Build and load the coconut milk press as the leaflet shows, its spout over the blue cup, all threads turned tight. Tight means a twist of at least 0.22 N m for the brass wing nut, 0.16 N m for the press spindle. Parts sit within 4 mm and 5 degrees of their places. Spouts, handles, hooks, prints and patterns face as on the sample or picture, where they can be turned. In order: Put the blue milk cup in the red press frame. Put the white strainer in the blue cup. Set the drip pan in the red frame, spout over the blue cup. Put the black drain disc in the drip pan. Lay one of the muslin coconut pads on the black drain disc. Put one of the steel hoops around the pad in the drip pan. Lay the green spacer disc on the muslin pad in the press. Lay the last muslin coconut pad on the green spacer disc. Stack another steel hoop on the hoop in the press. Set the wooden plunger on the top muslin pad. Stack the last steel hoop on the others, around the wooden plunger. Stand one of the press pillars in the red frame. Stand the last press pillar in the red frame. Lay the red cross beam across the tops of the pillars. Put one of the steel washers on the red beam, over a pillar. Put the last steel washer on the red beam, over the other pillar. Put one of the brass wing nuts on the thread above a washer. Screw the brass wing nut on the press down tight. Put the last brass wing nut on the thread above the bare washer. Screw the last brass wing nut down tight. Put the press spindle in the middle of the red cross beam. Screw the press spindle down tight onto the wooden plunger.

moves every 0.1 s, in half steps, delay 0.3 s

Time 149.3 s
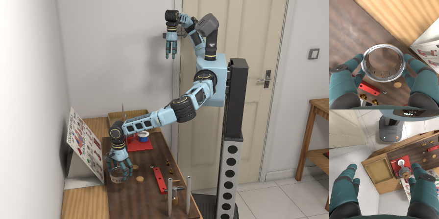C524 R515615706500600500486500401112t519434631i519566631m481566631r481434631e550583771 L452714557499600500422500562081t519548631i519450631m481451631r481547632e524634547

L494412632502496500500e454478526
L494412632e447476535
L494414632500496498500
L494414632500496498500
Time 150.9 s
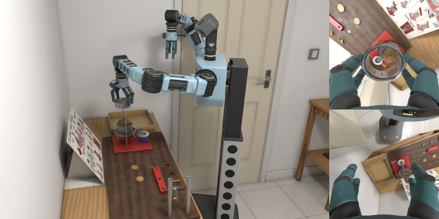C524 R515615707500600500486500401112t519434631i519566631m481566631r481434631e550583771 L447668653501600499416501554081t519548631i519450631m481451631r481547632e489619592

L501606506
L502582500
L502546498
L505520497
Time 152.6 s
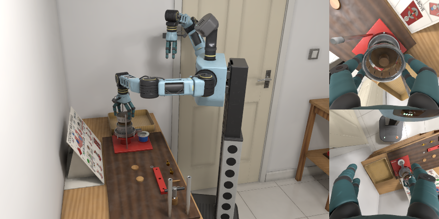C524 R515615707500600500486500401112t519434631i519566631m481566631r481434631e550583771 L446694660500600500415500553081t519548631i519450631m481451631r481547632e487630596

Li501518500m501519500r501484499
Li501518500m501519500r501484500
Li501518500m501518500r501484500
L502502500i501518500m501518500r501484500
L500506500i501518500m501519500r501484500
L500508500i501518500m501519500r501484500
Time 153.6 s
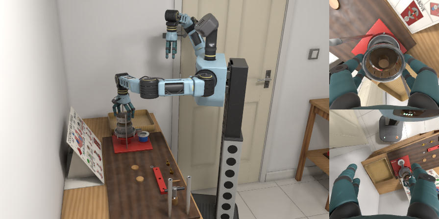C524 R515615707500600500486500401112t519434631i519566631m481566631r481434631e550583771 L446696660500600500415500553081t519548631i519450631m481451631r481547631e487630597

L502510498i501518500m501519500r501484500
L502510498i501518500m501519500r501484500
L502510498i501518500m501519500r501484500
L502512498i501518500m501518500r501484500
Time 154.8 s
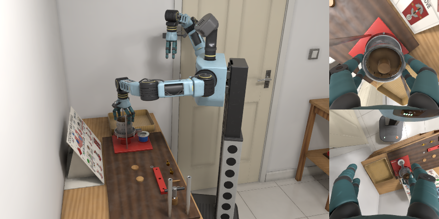C524 R515615707500600500486500401112t519434631i519566631m481566631r481434631e550583771 L446702660500600500415500553081t519548631i519450631m481451631r481547631e487633597

Li501518500m501518500r501484500
Li501518500m501518500r501484500
Lt499491501i501514501m501514501r501488501
Lt500497500i500505500m500505500r500496500
Lt500501500i500499500m500499500r500501500
Lt500503500i500497500m500497500r500503500
Lt500505500i500495500m500495500r500505500
L504500499t500518500i500483499m500483500r500517500
Lt500515500m500484499r500517499
Lt500512499i500490499m500489499r500513499
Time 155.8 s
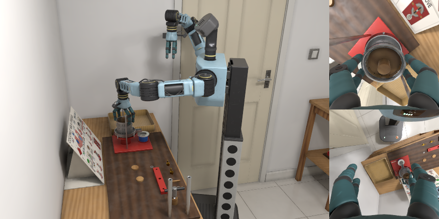C524 R515615707500600500486500401112t519434631i519566631m481566631r481434631e550583771 L446702661500600500415500553088t519551631i519447631m481448631r481551631e487633597

Lr500505499
Lt500501500
hold
hold
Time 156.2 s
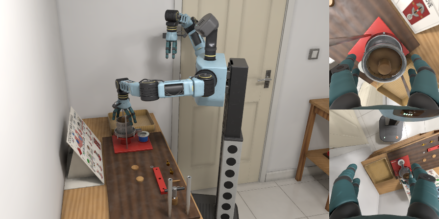C524 R515615707500600500486500401112t519434631i519566631m481566631r481434631e550583771 L446702660500600500415500553112t519567631i519433630m481433631r481567631e487633597

hold
L502476498t500494501i500508501m500505501r500493501
L502452498t500487501i500514501m500511501r500487501
L505416491t500488500m500513500r500487500
L513392482500502500500t500490500i500512500m500511500r500489500
L523382465500504500500t500491499i500511499m500510499r500490499
L535390448500506500500t500489500i500511500m500511500r500489500
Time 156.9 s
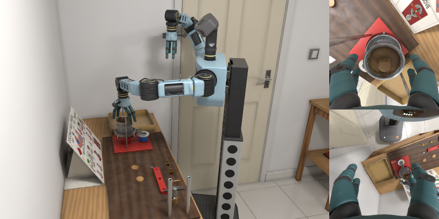C524 R515615707500600500486500401112t519434631i519566631m481566631r481434631e550583771 L446697660500600500415500553100t519558632i519442631m481440632r481559632e487630596

L549418426500508498500t500490500i500511500m500511500r500489500
L559450407498510498500t500489500i500512500m500512500r500488500e541480407
L568482388498510498500t500489500i500512500m500512500r500489500e555490394
L575502377498512498500t500489500i500512500m500512500r500489500
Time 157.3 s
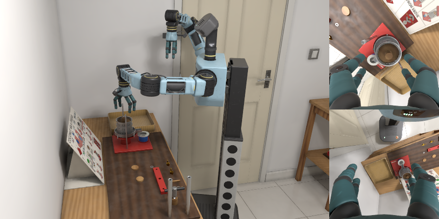C524 R515615707500600500486500401112t519434631i519566631m481566631r481434631e550583771 L450677654499600500417499555075t519546631i519455631m481452631r481546631e491622585

L580512372498512498500t500488500i500512500m500512500r500488500
L582516370498514498500t500489500i500507500m500512500r500488500
L582516372498514498500t500494500i500505500m500505500r500495500
L582516372498514498500t500496500i500504500m500505500r500495500
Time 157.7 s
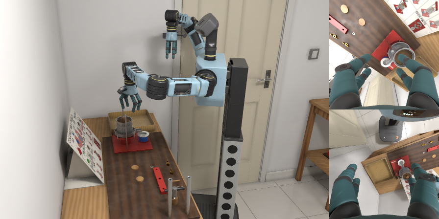C524 R515615707500600500486500401112t519434631i519566631m481566631r481434631e550583771 L462674634499600500421499561049t519533632i519468631m481465631r481534631e503622565

L582516372498514498500t500496499i500506499m500505499r500495499
L580516372498512498500t500493498i500511498m500510498r500490498
L580516372498512498500t500500499i500501500m500502500r500499500
L582516374498514498500t500502500
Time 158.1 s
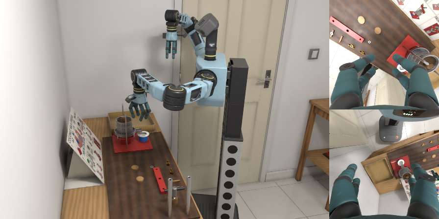C524 R515615706500600500486500401112t519434631i519566631m481566631r481434631e550583771 L476677610499600500426499567034t519525632i519474631m481473631r481526631e525627547

L582516374498514498500e661530488
L582516374498514498500e652532507
L582516372498514498500e646530522
L582516372498514498500e639522533
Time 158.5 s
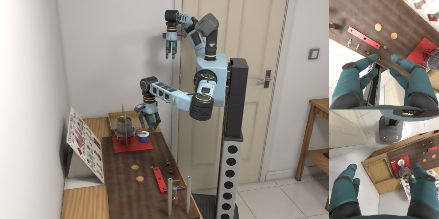C524 R515615706500600500486500401112t519434631i519566631m481566631r481434631e550583771 L489680587499600501432499573029t519523630i519478631m481477631r481523631e554632540

L582516372498512498500e624516541
L582516372498512498500e607510545
L582516372498514498500e590512547
L582516372498514500500e573506544
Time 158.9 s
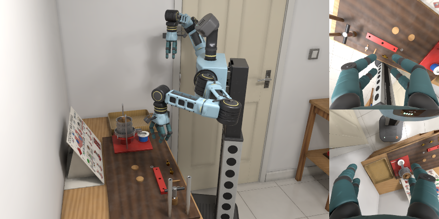C524 R515615706500600500486500401112t519434631i519566631m481566631r481434631e549583771 L503682564499600501439499579031t519524631i519476631m481476631r481524631e579637545

L582516372498514500500e557504538
L582516374496512499500e542500530
L577516379496512497500e528500520
L572518391496512497500
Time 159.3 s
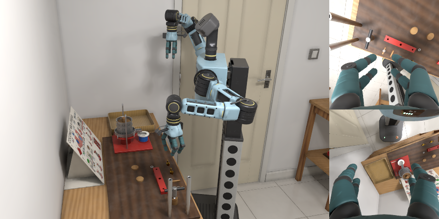C524 R515615706500600500486500401112t519434631i519566631m481566631r481434631e549583771 L517685541499600502445498584031t519524631i519476631m481476631r481524631e593638552

L559516411498510498500
L543514435
L525508465498504500500
L512502486
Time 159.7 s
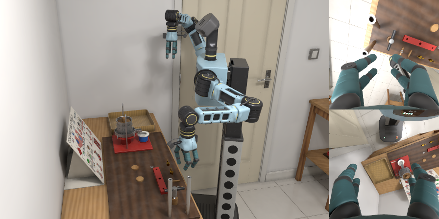C524 R515615706500600500486500401112t519434631i519566631m481566631r481434631e550583771 L530689520500600501452499588031t519524631i519476631m481476631r481524631e597638555

hold
hold
hold
hold
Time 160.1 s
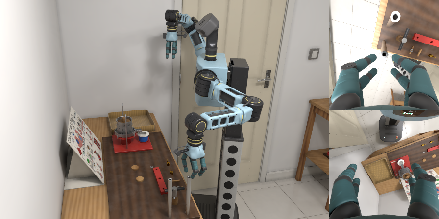C524 R515615706500600500486500401112t519434631i519566631m481566631r481434631e550583771 L534690513500600501454499589031t519524631i519476631m481476631r481524631e597638555

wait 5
L499498504
L499498506
hold
hold
